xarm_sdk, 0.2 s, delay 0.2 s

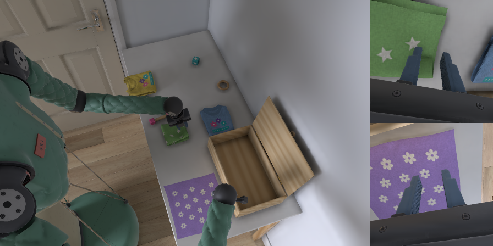R 681 -265 870, 0 0 -100, 0 -100 0, 31. L 657 200 827, 20 0 -98, 98 -2 20, 29. Base. Camera 451 -537 2155, 14 49 -86, 96 -29 -1
right.set_servo_cartesian([681.0, -264.7, 870.0, -179.8, 0.0, -0.1])
right.set_gripper_position(243)
left.set_servo_cartesian([656.9, 200.1, 827.4, 168.5, -0.3, 89.2])
left.set_gripper_position(223)
base.move(0.0, 0.0, 0.0)

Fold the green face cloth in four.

left.set_servo_cartesian([633.2, 199.7, 834.5, 173.3, -0.9, 81.6])
left.set_gripper_position(63)
base.move(0.0, -0.2, 0.0)
